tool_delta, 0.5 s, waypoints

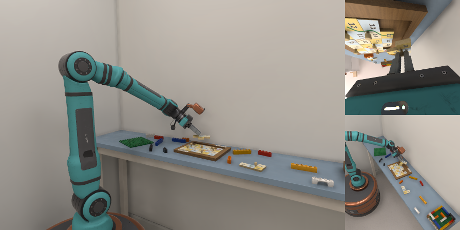R 150 290 1196, 75 64 -15, 19 0 98, 10. Camera 373, 0 15 99, 100 0 0

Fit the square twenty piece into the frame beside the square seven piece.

R463467557534500528490
